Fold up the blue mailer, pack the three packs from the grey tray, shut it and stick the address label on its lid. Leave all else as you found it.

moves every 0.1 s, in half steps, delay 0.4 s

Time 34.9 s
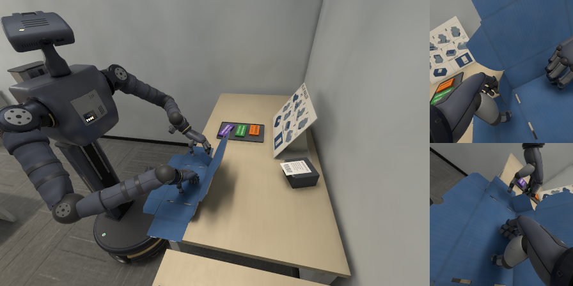C538 R452678395506600499538499593052t515512624i521580625m504580625r488581622l472583609e371632340 L464667437505597476402510518052t515486624i520419625m504419625r488419622l473417609e411636529

L506476488e513494488
Rt501502501i500501500 L482414509501502503500e526478511
L448408523503510499500i500500501e513480527
L418438525506518492500e493490541
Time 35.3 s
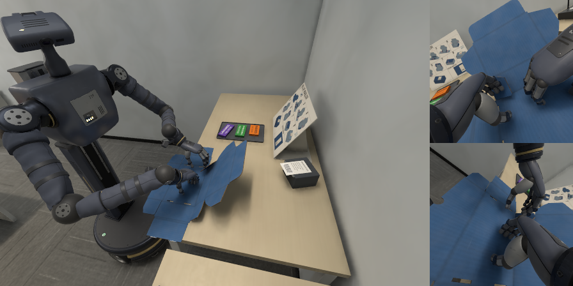C538 R451678395506600499538499593052t515513624i521580625m504580625r488581622l472583609e371632340 L465671421517595476404522516051t515486624i521420625m504419625r488419622l473417609e410644514

L394484527507526486500e468498558
L379522526508532479500i500500499e448502570
L373538525509534478500e439500572
Rt500502501 L376542522508534475500e434498567
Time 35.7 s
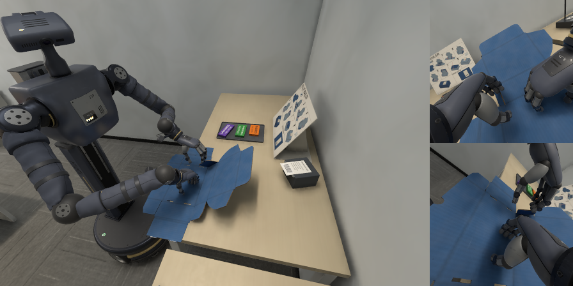C538 R452678395506600499538499593052t515513624i521581625m504580625r488581622l472583609e371632340 L460659422519595475405524519052t515486624i521420625m504419625r488419622l473417609e413642515

L399556509500526469500e425506554
L423572492488518462500e420514533
Rt500503500i500499500 L449558485488512471500
L478528491493506487500
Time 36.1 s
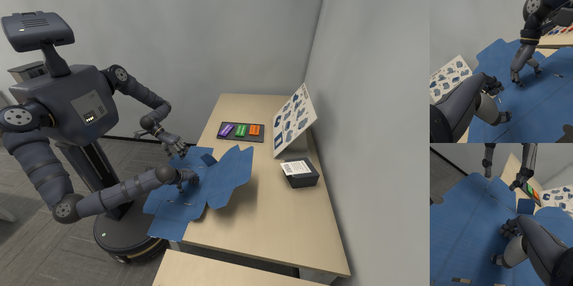C538 R452678395506600498538499593052t515513624i521581625m504580625r488581622l472583609e371632340 L435660428528593476416536540051t515486624i521420625m504419625r488419622l473417609e403642529

hold
hold
L504500500502500501500
hold
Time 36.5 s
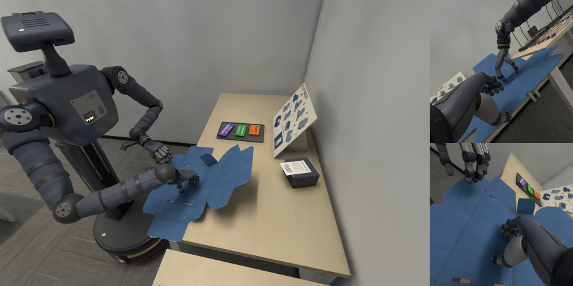C538 R452678395506600498538500592052t515513625i521581625m504580625r488581622l472583609e371632340 L417672428545583466434556549052t515486624i521420625m504419625r488419622l473417609e388644537

L504510497
L505542496
L511564492
L535546489
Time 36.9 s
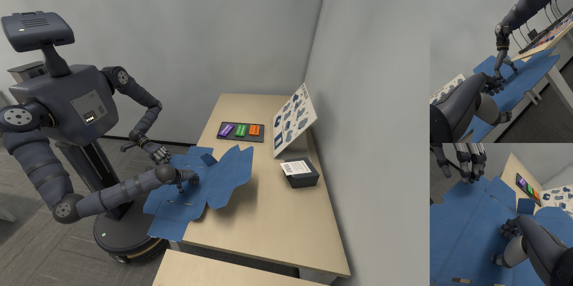C538 R452678395506600498538499592052t515513625i521581625m504580625r488581622l472583609e371632340 L417672428546582465435558549052t515486624i521420625m504419625r488419622l473417609e387644537

Ri500498501 L555508485e531496487
Rt501503500 L543464491503500504500e539488495
L527434496504500509500e537486499
Ri500499500 L532424494509500513500e547488491
